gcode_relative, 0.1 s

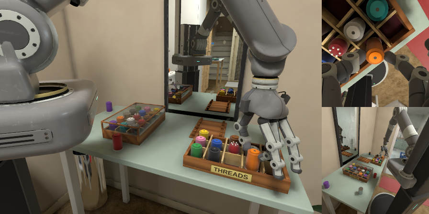R 585 -26 94, 0 -4 -100, 11 -99 4, 31, tips 0 -29 175, 30 94 176, 0 25 178, -30 95 176. Base. Camera 222 -392 375, 23 92 -32, 97 -24 -1

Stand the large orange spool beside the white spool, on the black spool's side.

G91 G1 X0.0 Y0.0 Z-5.8 A0.0 B0.0 C0.0 S15.8
M100 (thumb) 0.0 -1.1 0.9
M100 (middle) 0.0 3.0 1.0
